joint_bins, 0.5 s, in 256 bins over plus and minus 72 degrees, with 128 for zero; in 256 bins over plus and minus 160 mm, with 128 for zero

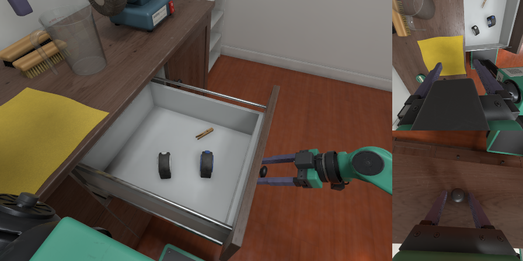R joints 75 59 -94 114 117 -41 -57, 423 -38 87, -1 76 -64, -100 -2 0, 52. L joints 18 139 13 91 143 -115 11, 297 384 481, 0 0 -100, 0 -100 0, 80. Torso joints 532. Camera 122 29 582, 57 24 -79, 38 -92 0

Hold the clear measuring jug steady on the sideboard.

153 126 125 142 104 104 172 157 128 128 128 128 128 128 128 255 128
